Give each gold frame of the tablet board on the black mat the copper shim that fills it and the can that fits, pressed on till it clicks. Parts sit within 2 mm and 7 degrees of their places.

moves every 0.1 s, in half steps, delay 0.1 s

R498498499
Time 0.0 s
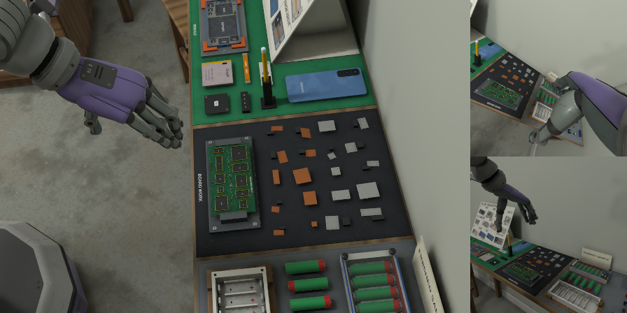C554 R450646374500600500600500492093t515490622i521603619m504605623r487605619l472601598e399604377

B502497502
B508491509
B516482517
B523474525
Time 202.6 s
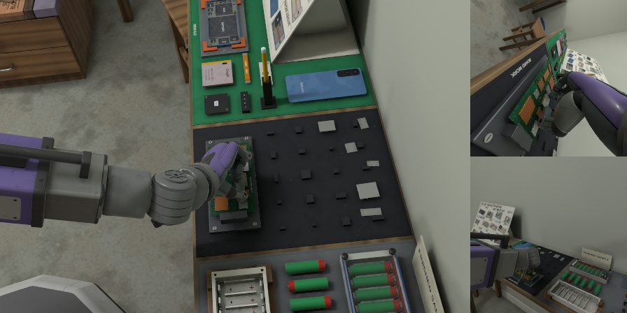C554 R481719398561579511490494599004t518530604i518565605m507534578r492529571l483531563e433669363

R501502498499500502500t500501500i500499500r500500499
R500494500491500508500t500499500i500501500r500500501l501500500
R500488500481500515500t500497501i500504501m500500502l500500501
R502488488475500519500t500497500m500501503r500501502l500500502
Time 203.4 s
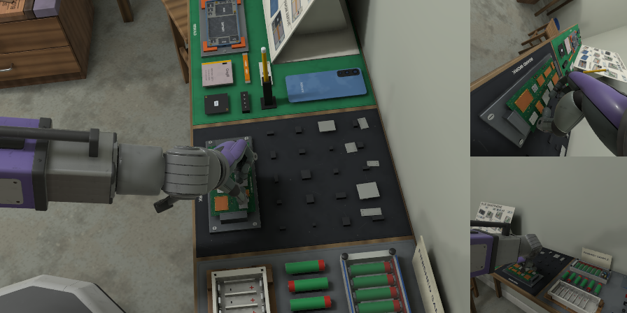C554 R481718394548587495490511599008t518528604i518567606m507535583r491530574l482531565e440661367

R500516500l500501502
R501520498l500501504
R499524497
hold
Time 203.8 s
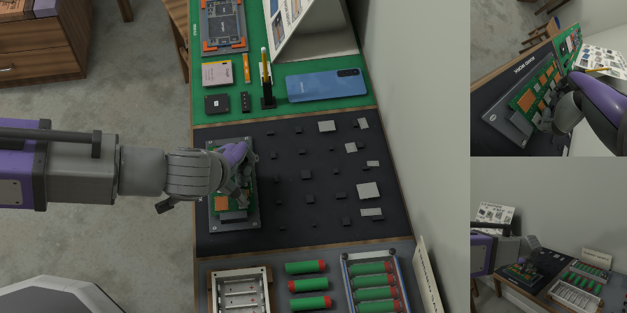C554 R482719394548588495491511599008t518528604i518566603m507536586r491531577l482532569e440663367

Ri499502504
Ri499503505l500500501
hold
R497518495i499503506
R497504495i499504506
R497490497i499504506
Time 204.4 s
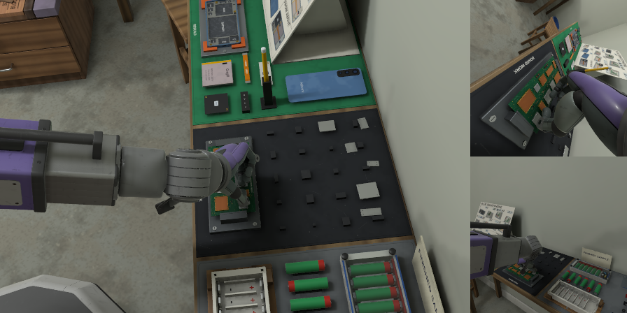C554 R482719394548588495491510599008t518528604i518566603m507536586r491531578l482532570e440663367

R499484497496498499500i499504505
R504482501
R520484508501498496500i500499498
R543488518506496494500i501497496
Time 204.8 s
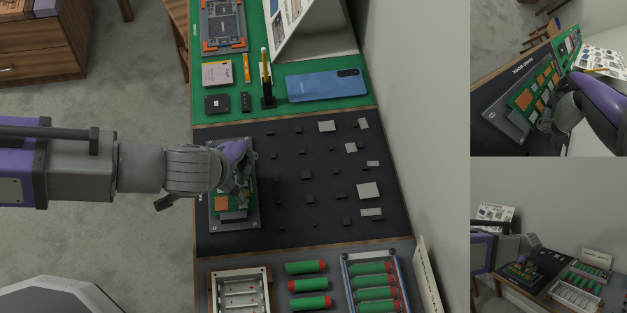C554 R482717394548588494490512599010t518528604i517570609m507536586r491531578l482532570e440660367

R569494528509496492500l500500501
R587498536509498492500t500501500
R596500541507498492500
R600498542509496492500
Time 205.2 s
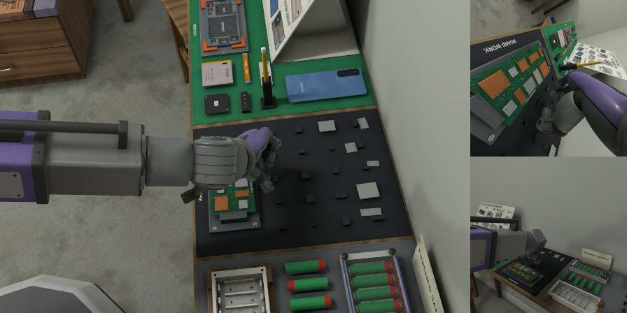C554 R495715400551586500488508599009t518528604i518567605m507536586r491531578l482532570e452661370

R598498543509496492500
R598498543509498490500
R596502541509498490500
R595506538509498490500
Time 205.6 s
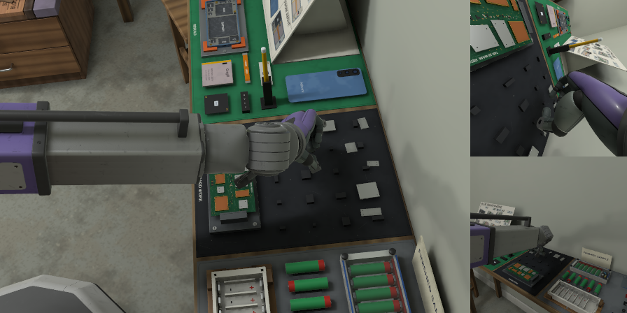C554 R516715409556583506486503599008t518528604i518567605m507536586r491531578l482532570e471664376

R574512532509498492500
R550516522509498492500
R524512510
R506506502
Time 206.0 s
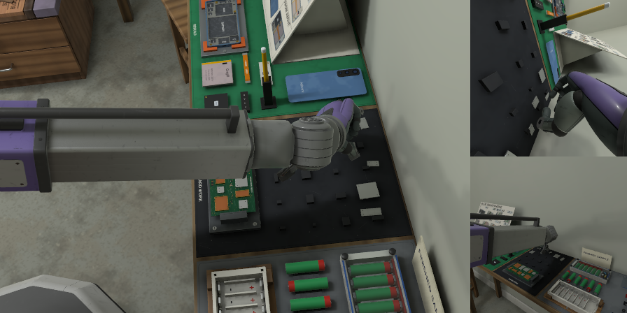C554 R533718417560579511485497599008t518528604i518567605m507536586r491531578l482532570e486670380

hold
hold
hold
R498510499
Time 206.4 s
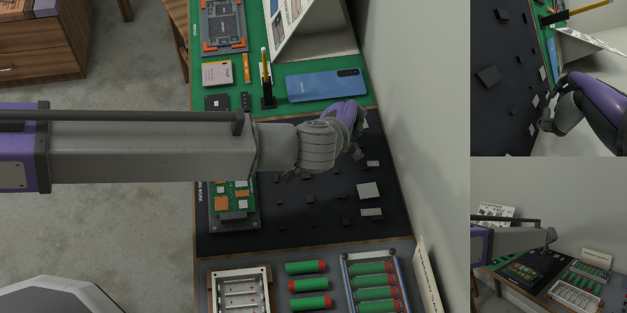C554 R534719417561579512485497599008t518528604i518567605m507536586r491531578l482532570e487671380

R498522499
R498526499
R499522497
R499516497
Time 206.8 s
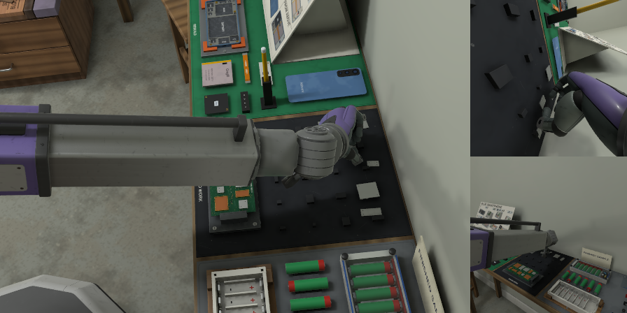C554 R534724417561579512485497599008t518528604i518567605m507536586r491531578l482532570e487675381

R498510499
hold
R498502499500498500500
hold
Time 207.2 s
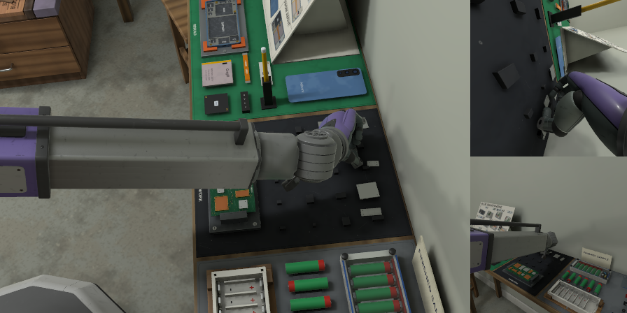C554 R534725417561579512485497599008t517528604i518567605m507536586r491531578l482532570e487677381

hold
Ri500498500
Rt500504501i500495500
hold
Ri501495499
Rt501503500i501494499
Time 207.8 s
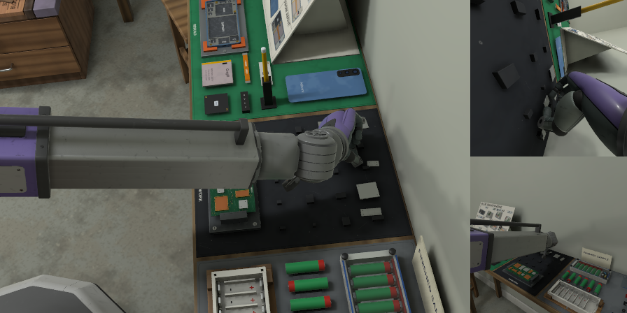C554 R534725418561579513484497599004t517531604i518566606m507536586r491531578l482532570e487677381

hold
Ri501495499
Rt500502499i501494498
Rt500498499
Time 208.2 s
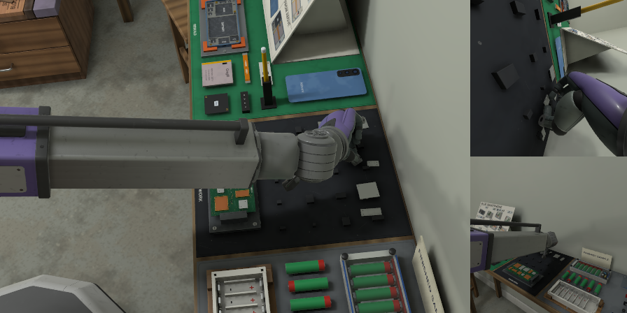C554 R534725418561579513484497599001t517533604i518563605m507536586r491531578l482532570e487677381

Rt500499499i500498498
Rt501502499i501496498m500499498r500499497l501500498
Rt501503499i501496498m500498496r500499496l501499496
Rm500498496r500499496l502499496
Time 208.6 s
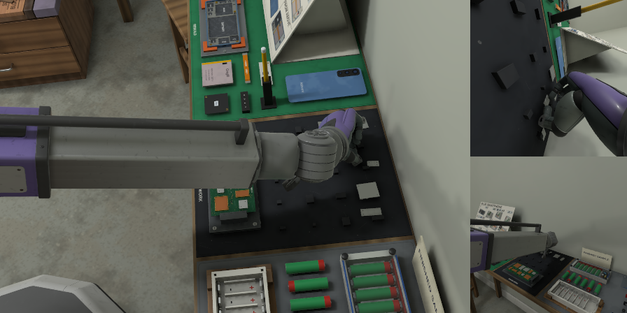C554 R534725417561579513484497599001t517533604i518562605m507536585r492531577l482532569e487677380

R499500497m500498496r500499496l501499496
R499498497m500498496r500499496l501500497
R499496497m500499496r500499496l501500497
R499488497m500499497r500499496
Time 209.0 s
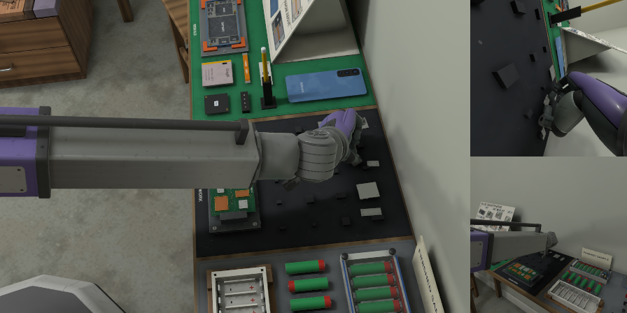C554 R534725417561579513484497599000t518533604i518563605m507533581r492530573l483531564e487677380

R494470498t500501499i501496498m500500498r500500497
R487454496l500500501
R469452490500502500500m500501500
R450462484
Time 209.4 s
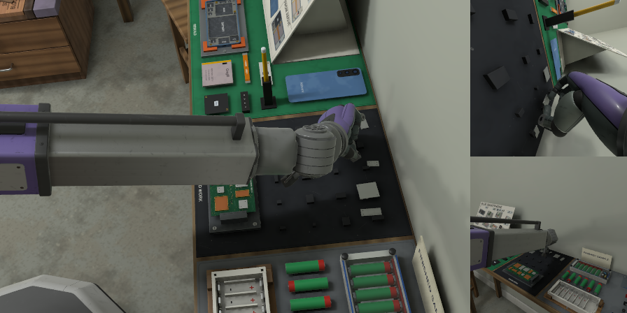C554 R533720417561579513484497599000t518533604i519562605m507533577r492529570l483531562e486672380

R427476479503502499500
R412490474503504499500
R404498472
R404500472501502503500
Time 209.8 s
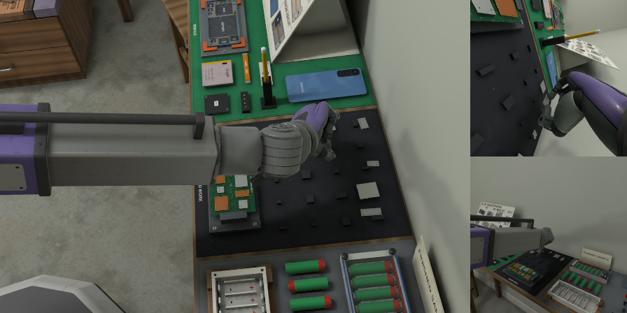C554 R519715413561578512486496599000t518533604i519562605m507534578r492529570l482531562e471667376

R404498472501502503500
R404498472
R403500474500502500500t499502499i500496498
R403500474502504501500m500500499
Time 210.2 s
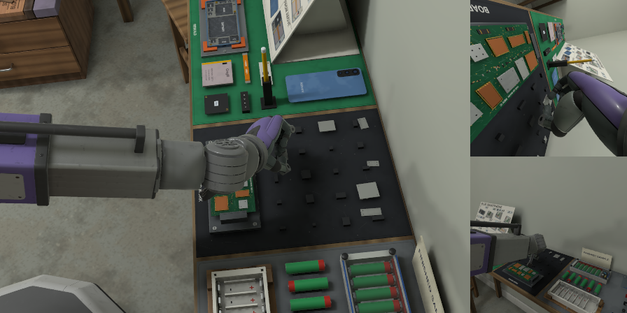C554 R496715406561578511488495599000t518533604i519562605m507534578r492529570l482531562e445666370

R406500473r500500498l501500500
R408502473m500500498
R427506479499502502500
R450508486
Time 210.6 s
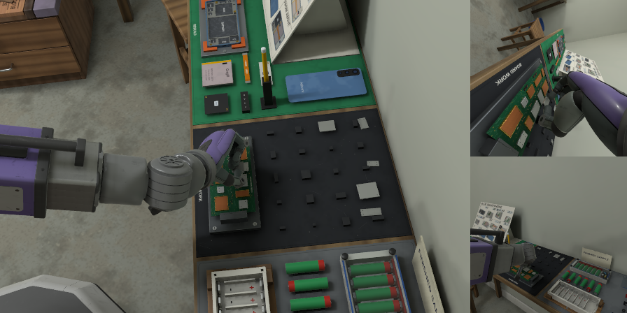C554 R476715401562578511490494599000t517533604i518562605m507534576r492529569l483530562e426666366

R475510492501502503500
R493514496
R501512498500500500500m500500501
R500506500m500500502r499500500l501501501
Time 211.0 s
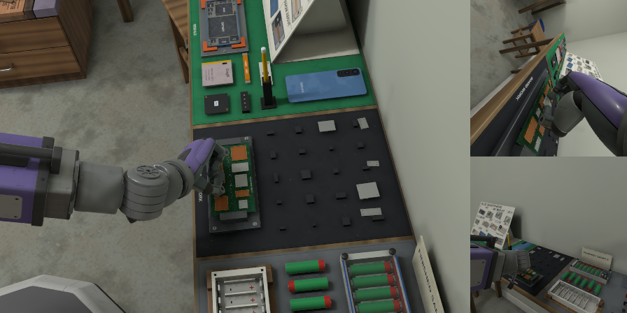C554 R471718399561579511491494599000t517533604i518562605m507534576r492529569l483530562e424668365

hold
Rl501501502
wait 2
R501502498t500501499i500498499l500500501
R501502498497500501500t501500500i500499500r500500499l500500499
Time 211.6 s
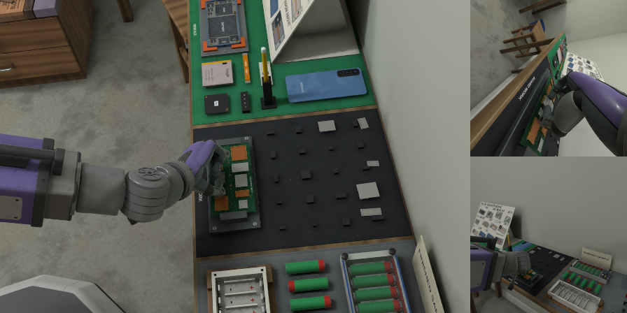C554 R471719399561579510491494599000t517533604i518562605m507533577r492530570l483531563e424668365

R500494500491500508500t500499500i500501500
R500488500483500515500l501500500
R501488490474500521500t500498500i500502500m500500502r500500502l500500502
R502494480473502521500m500501503r500501503
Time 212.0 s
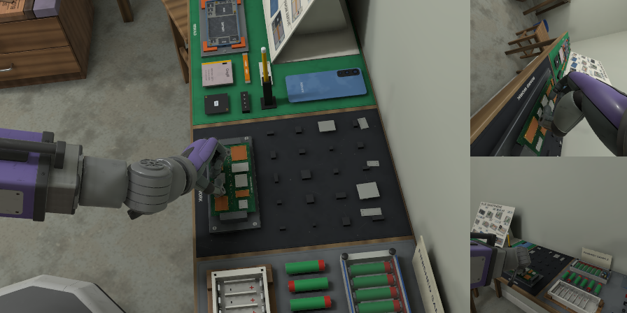C554 R471718399556582505491500600001t518532604i518563605m507534578r492530570l482531562e426665367

R503502482483502514500m499502504r500500504l500500502
R500508492m499502504r500501504l500501502
R499514497r500501504l500501506
R498516499m500501503r500501503l500501506
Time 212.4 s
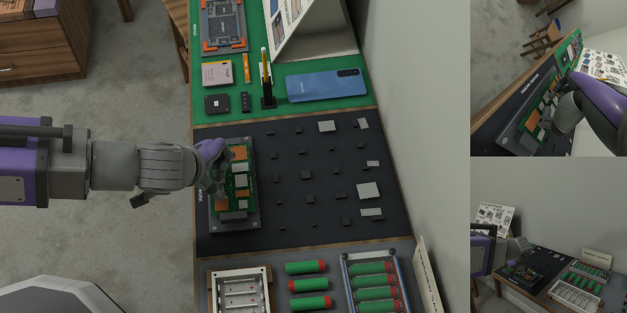C554 R472719396548588494491512599004t518531604i518564604m506535582r492530575l482531565e430661369

R498520499
R499524497m500501502
R497524497i499502503m500500502
Ri499503505m500500502
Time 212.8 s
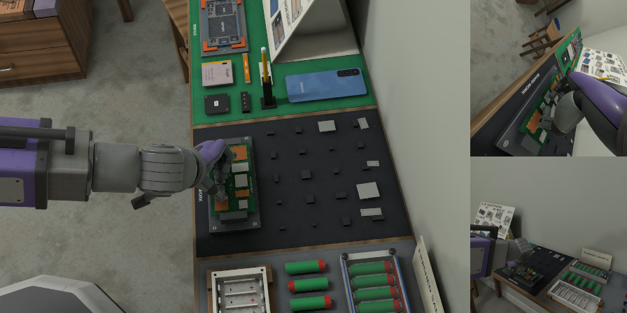C554 R472720396548588495492511599004t518531604i519563602m506536585r492531578l482532570e430662369

hold
Ri499504506
R495518496t500498500i498507507
R495504496t500496500i498510507
R497488497i498511507
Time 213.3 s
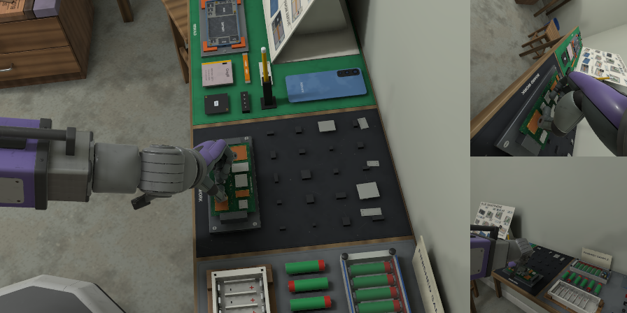C554 R472719396547588495492510599005t518530604i518563603m506536586r492531578l482532570e431662369

R498482499496498499500i498511506
R501482503
R516486509501498496500i500497498
R535490521506498494500i501494496
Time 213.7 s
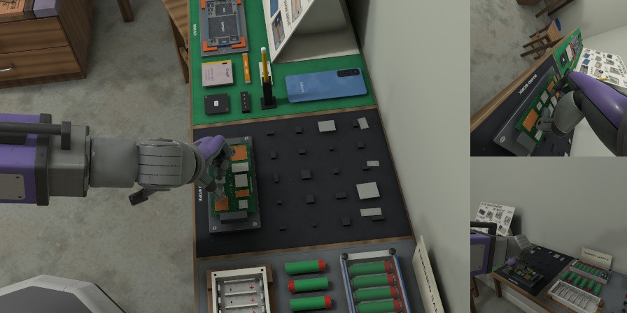C554 R473716397548587494491512599013t518527604i516574609m506536586r492531578l482532570e431659370

R556494534508500494500
R572498546506500494500
R581500550507500492500
R583498551509500492500
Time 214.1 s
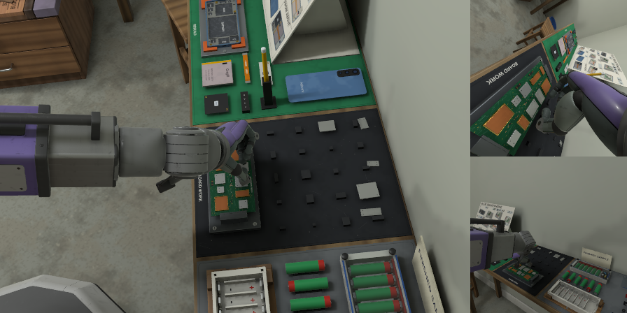C554 R487715406552585498491507599011t518527604i517569606m506536586r492531578l482532570e443661376

R583496551509498492500
R580498552509498492500
R578498552507500492500
R581498550507500492500
